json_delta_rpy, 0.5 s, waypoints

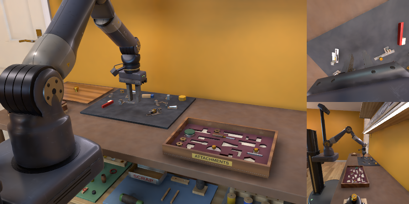R 611 69 64, 0 0 -100, 12 99 0, 30. Base. Camera -373 -537 515, 82 43 -38, 44 -89 -6

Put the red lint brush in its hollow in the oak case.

{"arm": {"position": {"x": 30.0, "y": 149.6, "z": -9.4}, "rotation": {"roll": 0.3, "pitch": -0.1, "yaw": -1.9}}}
